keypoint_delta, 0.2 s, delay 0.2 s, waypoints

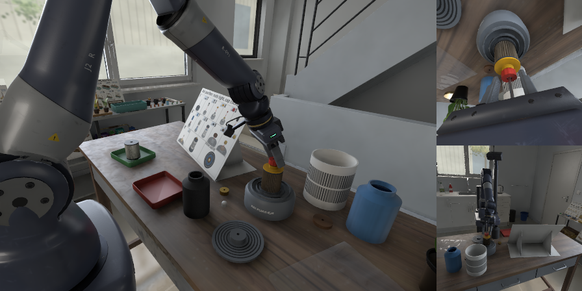R 169 276 549, 45 88 11, -25 0 97, 44. Base. Camera 438, 1 40 92, 100 -3 0

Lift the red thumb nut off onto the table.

R503500539450500426538500418 B501500500
